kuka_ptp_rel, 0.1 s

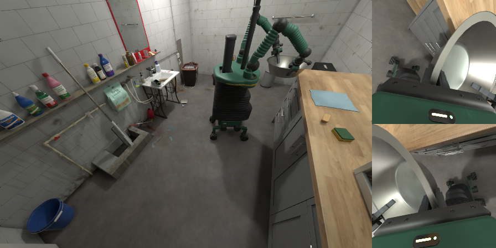R joints 19 13 8 121 37 51 -23, 440 -139 1018, 12 48 -87, -19 -85 -50, 13. L joints 76 20 72 128 17 33 -4, 446 150 1018, 27 -44 -86, 21 -84 50, 13. Torso joints 637. Base. Camera -383 -1460 1648, -14 69 -71, 99 11 -9

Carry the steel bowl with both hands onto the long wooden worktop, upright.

R: PTP_REL {A1 0.01, A2 0.12, A3 -0.01, A4 -0.11, A5 -0.02, A6 0.02, A7 0.00}
R: GRIP(0.0)
L: PTP_REL {A1 -0.33, A2 0.04, A3 -0.24, A4 -0.10, A5 -0.13, A6 -0.01, A7 0.17}
L: GRIP(0.0)
SET_base({forward 25.2, left 13.4, turn_left -2.14})
